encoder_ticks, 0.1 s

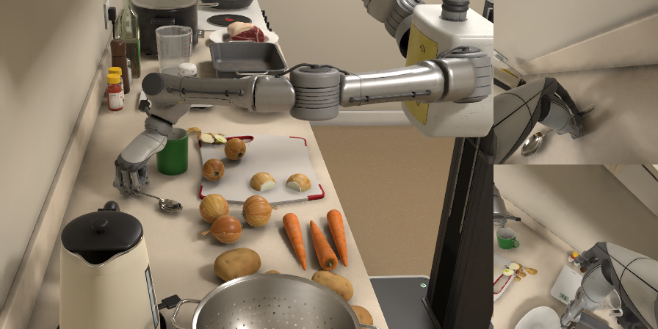R joints 105 67 -58 95 -93 96 -128, 582 -176 361, 0 0 -100, 100 0 0, 104, tips 9 -10 133, 25 112 135, 7 113 135, -11 113 131. L joints 85 40 -82 46 -118 72 -102, 844 278 4, 2 -1 -100, -67 -74 0, 0, tips 18 -42 121, 20 -61 123, 7 -48 70, -11 -45 62. Torso joints 669. Camera 700 1596 754, -8 -89 -46, -100 7 3
3242,2811,1390,3129,984,3138,586,104,9,-10,133,25,112,135,7,113,135,-11,113,131,3015,2502,1118,2569,705,2871,887,0,18,-42,121,20,-61,123,7,-48,70,-11,-45,62,669

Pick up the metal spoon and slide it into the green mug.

3242,2811,1390,3128,984,3139,586,104,9,-10,133,25,112,135,7,113,135,-11,113,131,3023,2502,1099,2583,707,2909,838,0,18,-45,121,19,-59,122,7,-47,71,-11,-45,63,668
